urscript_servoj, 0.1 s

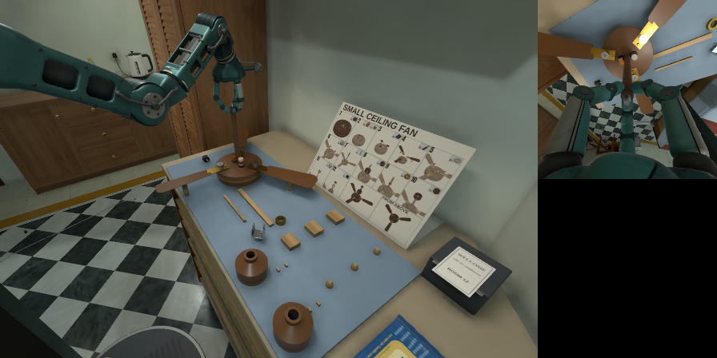R joints -22 48 76 11 -85 167, 610 242 274, 0 1 -100, -78 -63 0, 13, tips 0 -15 152, 12 7 151, -13 7 152. Torso joints 804. Base. Camera 277 -506 566, 43 69 -58, 84 -54 -2
servoj([-0.3915, 0.8420, 1.3228, 0.1876, -1.4860, 2.9095])
rq_move(233)
set_thumb([0.000, -0.015, 0.152])
set_index([0.012, 0.007, 0.151])
set_middle([-0.013, 0.007, 0.152])
set_torso([0.804])
set_base([0.000, 0.000, 0.0000])

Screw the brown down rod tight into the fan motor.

servoj([-0.4001, 0.8440, 1.3181, 0.1564, -1.4787, 2.9344])
rq_move(255)
set_thumb([0.000, 0.006, 0.140])
set_index([-0.010, -0.006, 0.135])
set_middle([0.012, -0.007, 0.134])
set_base([0.000, 0.000, -0.0004])
